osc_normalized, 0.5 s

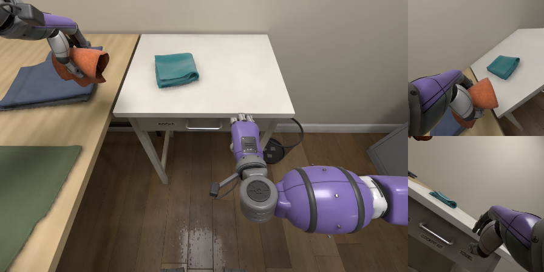R 483 -88 783, 67 0 -74, 74 0 67, 26, tips 15 27 123, 21 68 125, 4 69 125, -12 71 122. L 549 279 952, 4 0 -100, -100 6 -4, 25, tips 16 -26 124, 21 -68 125, 4 -64 126, -13 -61 122. Base. Head 0 56. Camera 180 0 1215, 56 0 -83, 0 -100 0

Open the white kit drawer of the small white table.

[0.140, 0.333, -0.375, -0.001, -0.541, -0.002, 0.34, 0.000, -0.055, 0.014, 0.000, 0.033, 0.008, 0.000, 0.017, 0.006, 0.000, 0.000, 0.000, 0.000, 0.000, 0.000, 0.000, 0.000, 0.000, 0.55, 0.000, 0.000, 0.000, 0.000, 0.000, 0.000, 0.000, 0.000, 0.000, 0.000, 0.000, 0.000, 0.000, 0.000, 0.000, 0.000, 0.000]
